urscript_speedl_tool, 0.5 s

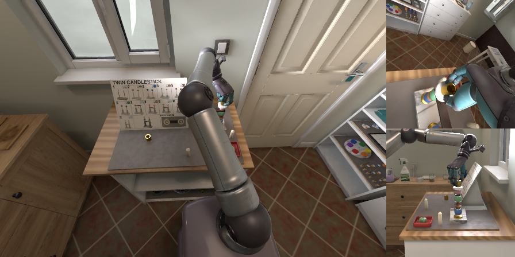R 161 531 602, 0 100 0, 77 0 -63, 22, tips 14 28 124, 24 65 125, 6 64 125, -11 43 56, -22 42 51. Base. Head -4 52. Camera 753, 0 78 62, 100 0 0

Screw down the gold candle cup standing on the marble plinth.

speedl(in_tool([-0.003, -0.001, -0.060, 0.00, -0.01, -0.03]), a=5)
rq_move(162)
set_thumb([-0.017, -0.052, 0.012])
set_index([0.004, 0.034, 0.006])
set_middle([0.001, 0.032, 0.007])
set_ring([0.000, -0.001, 0.003])
set_little([0.000, 0.000, 0.000])
set_base([0.000, 0.000, 0.000])
set_head([0.00, 0.00])
